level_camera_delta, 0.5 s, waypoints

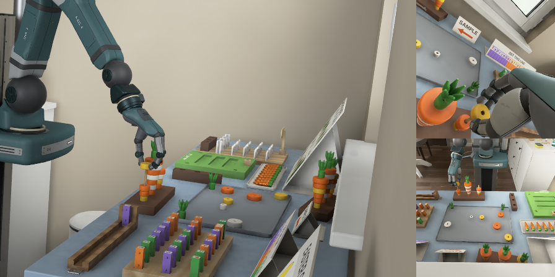R -115 390 1713, 0 100 0, 80 0 -60, 25, tips 16 26 124, 24 66 125, 6 68 125. Base. Camera 515, 2 18 98, 100 -10 0

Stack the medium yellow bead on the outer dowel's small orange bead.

R500540500500500500485t500512496i499493498m500494498 B500500500
